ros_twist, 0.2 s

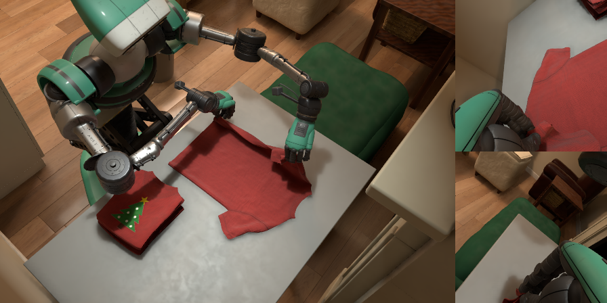R 377 150 831, 0 9 -100, 2 100 9, 0, tips 14 39 125, 21 50 126, 5 51 126, -13 47 122, -28 49 110. L 687 108 908, 5 5 -100, -27 96 3, 0, tips 18 -49 121, 16 -60 126, 4 -52 124, -12 -51 122, -28 -53 109. Base. Camera 912 -602 1952, -30 47 -83, 80 60 5

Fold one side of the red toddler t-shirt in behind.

right_twist: {linear: {x: -0.001, y: -0.041, z: 0.004}, angular: {x: 0.21, y: 0.01, z: 0.00}}
right_gripper: {position: 0.000}
right_thumb: {thumb_x: 0.000, thumb_y: 0.000, thumb_z: 0.000}
right_index: {index_x: 0.000, index_y: 0.000, index_z: 0.000}
right_middle: {middle_x: 0.000, middle_y: 0.000, middle_z: 0.000}
right_ring: {ring_x: 0.000, ring_y: 0.000, ring_z: 0.000}
right_little: {little_x: 0.000, little_y: 0.000, little_z: 0.000}
left_twist: {linear: {x: 0.019, y: -0.041, z: 0.002}, angular: {x: 0.12, y: 0.08, z: 0.28}}
left_gripper: {position: 0.000}
left_thumb: {thumb_x: 0.000, thumb_y: 0.000, thumb_z: 0.000}
left_index: {index_x: 0.000, index_y: 0.000, index_z: 0.000}
left_middle: {middle_x: 0.000, middle_y: 0.000, middle_z: 0.000}
left_ring: {ring_x: 0.000, ring_y: 0.000, ring_z: 0.000}
left_little: {little_x: 0.000, little_y: 0.000, little_z: 0.000}
cmd_vel: {linear: {x: 0.000, y: 0.000}, angular: {z: 0.00}}
